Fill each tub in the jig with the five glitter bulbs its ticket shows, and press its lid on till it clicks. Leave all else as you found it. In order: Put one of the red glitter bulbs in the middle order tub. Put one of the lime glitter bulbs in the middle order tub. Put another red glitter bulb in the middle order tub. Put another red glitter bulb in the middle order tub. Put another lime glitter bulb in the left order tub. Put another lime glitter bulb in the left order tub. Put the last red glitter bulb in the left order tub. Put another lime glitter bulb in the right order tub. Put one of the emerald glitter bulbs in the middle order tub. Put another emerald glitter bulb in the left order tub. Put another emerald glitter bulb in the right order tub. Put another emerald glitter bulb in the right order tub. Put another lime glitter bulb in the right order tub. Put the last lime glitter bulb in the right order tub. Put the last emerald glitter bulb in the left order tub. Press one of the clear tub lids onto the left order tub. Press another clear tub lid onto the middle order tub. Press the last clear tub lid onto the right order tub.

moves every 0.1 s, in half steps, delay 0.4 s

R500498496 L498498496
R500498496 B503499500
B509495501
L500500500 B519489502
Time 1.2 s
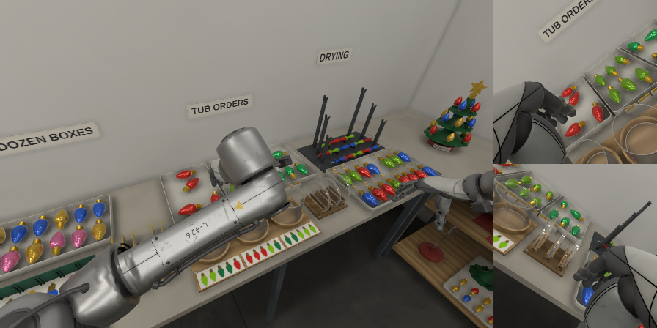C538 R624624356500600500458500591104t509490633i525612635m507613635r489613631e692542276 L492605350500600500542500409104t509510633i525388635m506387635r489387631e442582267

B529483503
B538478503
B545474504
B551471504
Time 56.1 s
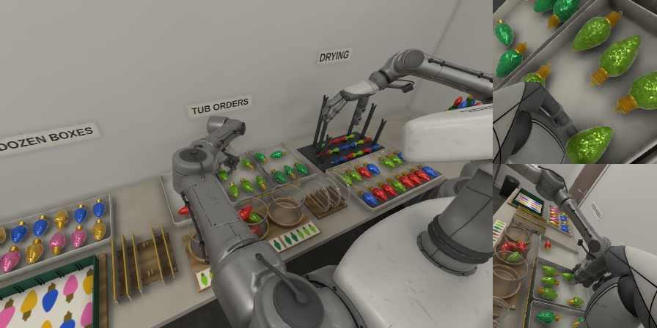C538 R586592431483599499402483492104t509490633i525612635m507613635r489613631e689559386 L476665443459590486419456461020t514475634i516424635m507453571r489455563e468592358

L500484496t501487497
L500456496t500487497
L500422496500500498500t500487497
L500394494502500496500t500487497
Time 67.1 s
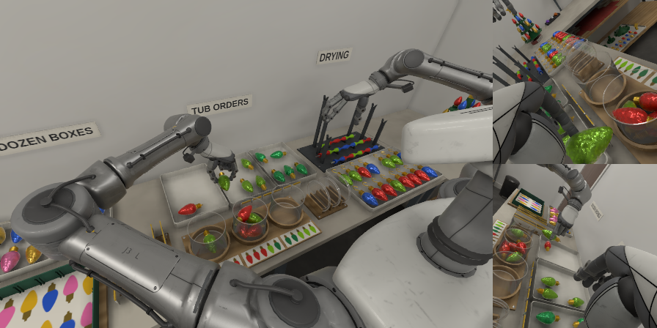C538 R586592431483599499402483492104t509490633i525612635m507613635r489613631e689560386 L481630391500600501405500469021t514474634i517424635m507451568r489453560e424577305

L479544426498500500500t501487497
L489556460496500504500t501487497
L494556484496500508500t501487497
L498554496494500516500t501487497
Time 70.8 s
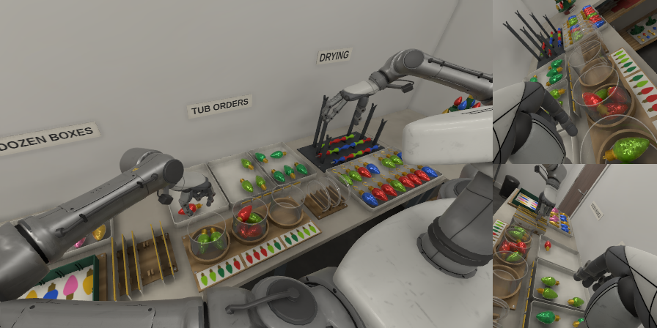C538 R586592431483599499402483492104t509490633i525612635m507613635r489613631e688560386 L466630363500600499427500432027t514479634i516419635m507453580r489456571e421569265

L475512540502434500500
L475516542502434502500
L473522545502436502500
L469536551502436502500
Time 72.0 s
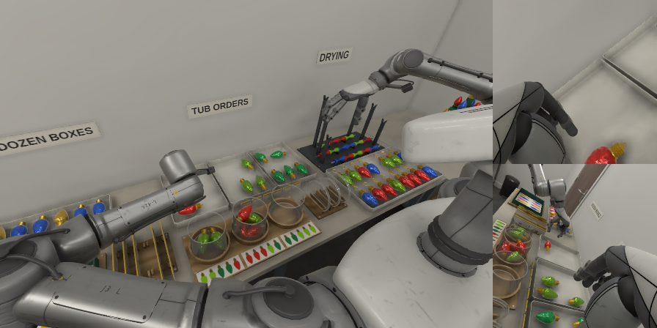C538 R586592432483599499402483492104t509490633i525612635m507613635r489613631e688560386 L450645390501600499543499410027t514479634i516419635m507453580r489456571e419585287

hold
L500526500t499502500i500499500
L500554500t499503500i500497500
L500570500500498500500
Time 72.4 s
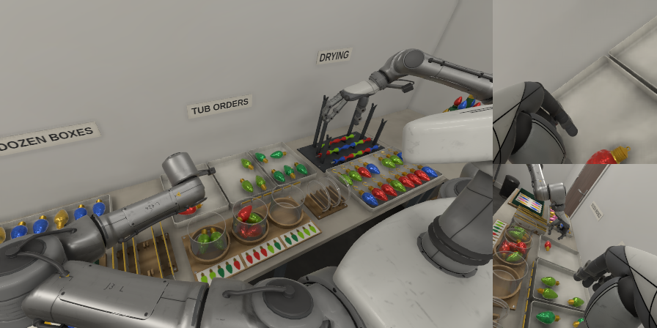C538 R586592431483599499402483492104t509490633i525612635m507613635r489613631e689559386 L449647391500600500546500411027t514479634i516419635m507453580r489456571e419587289

L498568498
L500558498
L500544498
L500522498
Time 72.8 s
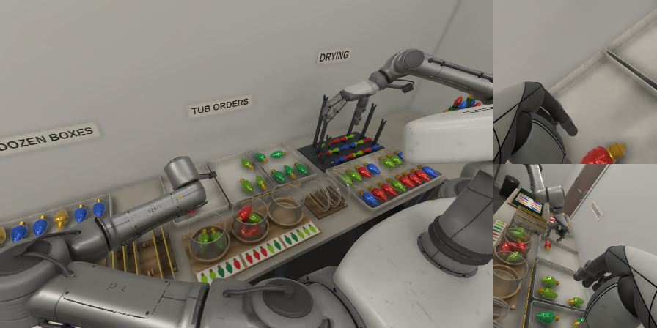C538 R586592431483599499402483492104t509490633i525612635m507613635r489613631e689560386 L449652392500600500546500411029t513481634i516418635m507453580r489456571e419591290

L502508498
hold
hold
hold
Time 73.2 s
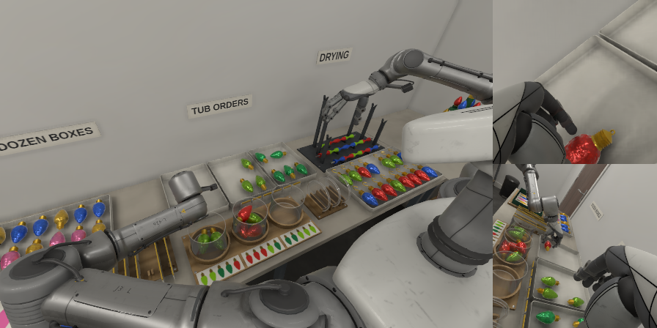C538 R586592431483599499402483492104t509490633i525612635m507613635r489613631e689560386 L449664392500600499546500411032t513482634i516416635m507453580r489456571e420599290

hold
hold
L500496498
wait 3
Lt500496500i500503500
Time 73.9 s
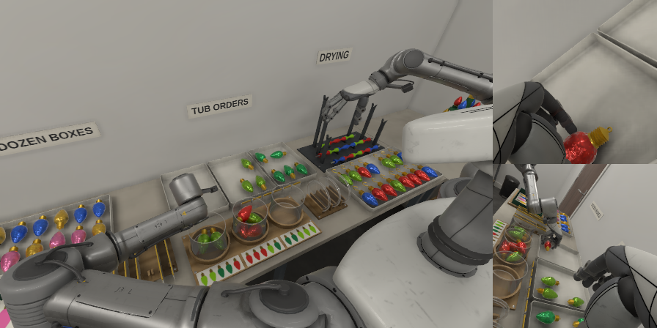C538 R586592431483599499402483492104t509490633i525612635m507613635r489613631e689560386 L449666392500600500546500411032t513482634i516416635m507453580r489456571e420599290

Lt501493500i500507500
Lt501490500i500510500
Lt500498500i500502500
Lt500495499i501506499m500500498r500500498
Lt501490498i502510498m500500496r500500497
Lt501488498i502512498r500500497
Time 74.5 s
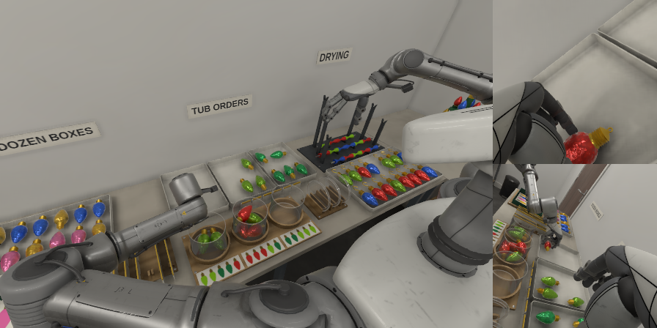C538 R586592431483599499402483492104t509490633i525612635m507613635r489613631e689560386 L449665392500600500546500411025t514478634i516420635m507453580r489456571e420599290

Lt501487498i501512498m500500497r500500497
Lt501488498m500500497r500500497
Lt501488498i501512498m500500497r500500497
Lt501488497i501513497m500500497r500500497
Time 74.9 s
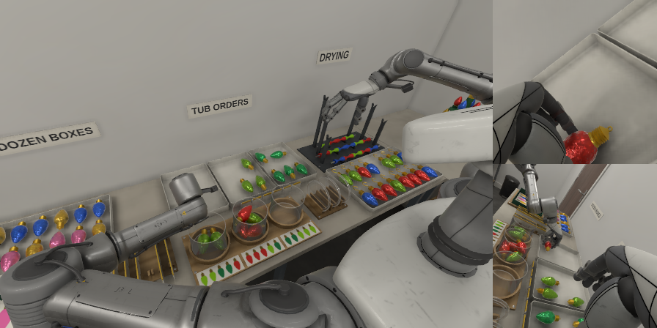C538 R586592431483599499402483492104t509490633i525612635m507613635r489613631e689560386 L449665392500600500546500411022t514476634i517422635m507453577r489456569e420599290

L500482498t501488497m500500497r500499497
L500454498500502500500t501488497m500500497r500499497e498468502
L500428498502516500500t501488498m500500497r500499497e494448492
Re496506508 L500416498500536500500t501487498i502512498m500500497e494436476
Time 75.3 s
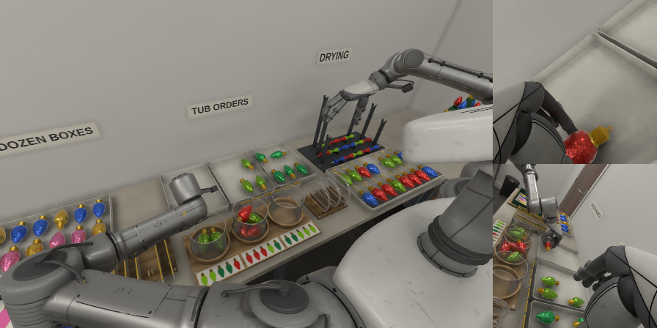C538 R586592431483599499402483492104t509490633i525612635m507613635r489613631e689560386 L449665392500600500546500411021t514475634i517422635m507453574r489456566e420599290

L502414496500554500500t501487498m500499498r500499498e495432466
L502420494500562500500t501487498m500499498
L504432490500566498500t501488497m500499499r500498499
L506444486500566498500t501488497
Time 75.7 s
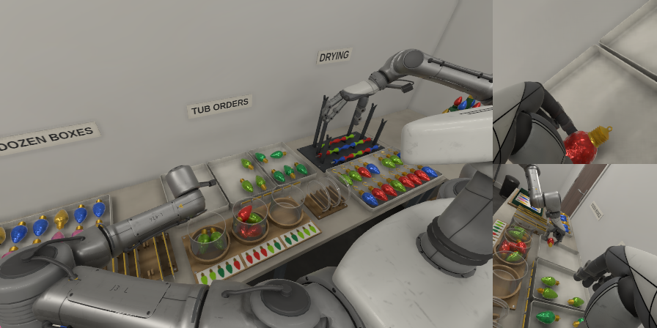C538 R586592431483599499402483492104t509490633i525612635m507613635r489613631e688560386 L449656392500600500540500408021t514475634i516423635m507453570r489455562e419594289

L510454482500566498500t501488497
L510462478500566500500t501488498
L514468476500566500500
L515474472500566500500
